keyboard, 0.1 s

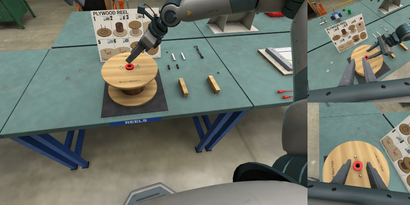R -102 372 557, -63 75 17, 27 0 96, 52. L -211 121 441, 18 76 63, 96 -1 -26, 24. Base. Camera 1448, 0 79 61, 100 0 0

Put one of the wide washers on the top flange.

R> d8 r6 w2 L> a7 f9 w4
